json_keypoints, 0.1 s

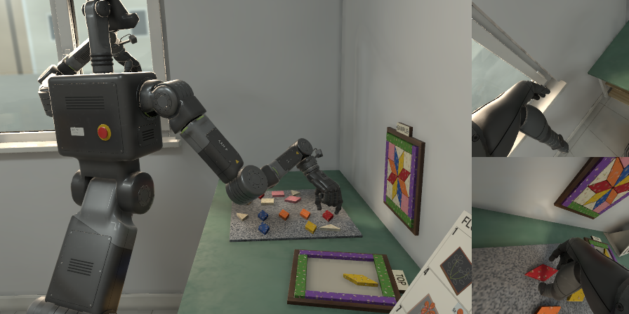R 316 -617 39, 0 0 -100, -33 -94 0, 31, tips 15 14 125, 15 78 125, 7 44 74, -10 41 66, -21 39 60. L 388 199 478, 0 0 -100, -100 0 0, 96, tips 15 12 123, 21 -106 124, 4 -106 125, -13 -107 122, -28 -104 102. Base. Camera -929 -822 527, 89 39 -23, 39 -92 -4
{"right": {"points": [316.3, -617.0, 158.9, 324.6, -592.8, 38.8, 307.6, -641.4, 38.9], "thumb": [14.6, 14.4, 124.6], "index": [14.9, 78.1, 125.5], "middle": [6.6, 43.7, 74.1], "ring": [-9.9, 40.6, 66.0], "little": [-21.0, 38.8, 59.8]}, "left": {"points": [387.7, 199.4, 598.0, 329.9, 199.1, 477.9, 445.9, 199.2, 478.1], "thumb": [15.0, 12.0, 123.1], "index": [21.1, -105.7, 124.2], "middle": [4.0, -106.2, 125.3], "ring": [-12.5, -106.9, 121.5], "little": [-28.1, -104.4, 102.2]}, "base": [0.0, 0.0, 0.000]}

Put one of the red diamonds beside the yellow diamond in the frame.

{"right": {"points": [315.7, -617.3, 146.8, 323.1, -596.1, 26.8, 308.4, -638.8, 26.9], "thumb": [14.6, 19.3, 124.6], "index": [14.9, 73.0, 125.5], "middle": [6.6, 43.7, 73.6], "ring": [-10.0, 40.7, 65.4], "little": [-20.7, 38.7, 59.8]}, "left": {"points": [387.8, 199.3, 598.0, 329.9, 199.1, 477.9, 445.9, 199.2, 478.0]}}
